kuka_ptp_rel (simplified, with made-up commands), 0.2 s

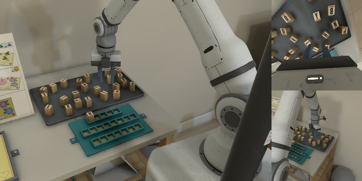R joints -16 40 99 1 42 39, 592 155 79, -1 0 -100, -40 -92 0, 34. Torso joints 482. Base. Camera -284 480 670, 73 -38 -57, -43 -90 5

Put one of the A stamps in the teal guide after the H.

PTP_REL {A1 4.56, A2 3.88, A3 -7.38, A4 0.12, A5 3.10, A6 -22.69}
